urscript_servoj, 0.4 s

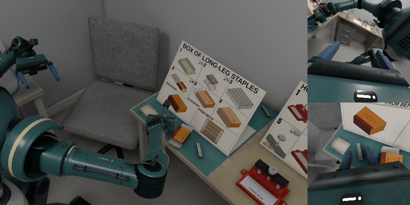R joints 71 75 -97 102 -125 19 30, 541 -361 47, 72 24 -65, 32 -95 0, 42. L joints 32 32 -22 110 -58 89 -42, 338 66 234, -43 -88 -21, -90 38 23, 110. Torso joints 364. Base. Camera -234 -747 1076, 59 33 -73, 49 -87 0
servoj([1.2365, 1.3177, -1.6884, 1.7722, -2.1830, 0.3250, 0.5206]) # right
rq_move(159) # right
servoj([0.5579, 0.5536, -0.3836, 1.9227, -1.0099, 1.5533, -0.7300]) # left
rq_move(0) # left
set_torso([0.364])
set_base([0.000, 0.000, 0.0000])

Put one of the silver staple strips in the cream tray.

servoj([1.1883, 1.2362, -1.6871, 1.6719, -2.1956, 0.2738, 0.5157]) # right
rq_move(205) # right
